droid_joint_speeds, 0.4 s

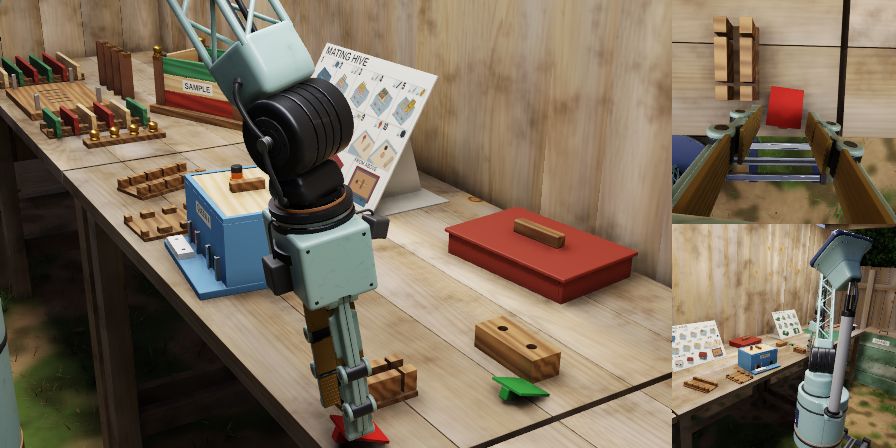R joints 94 31 113 13 31 -63, 19 -717 56, 11 -10 -99, -67 -74 0, 62. Torso joints 46. Base. Camera -807 -1092 634, 84 39 -37, 42 -91 0

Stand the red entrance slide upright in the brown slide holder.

[0.00, 0.05, 0.01, 0.02, -0.06, -0.03, 0.65, 0.000, 0.000, 0.000, 0.000]
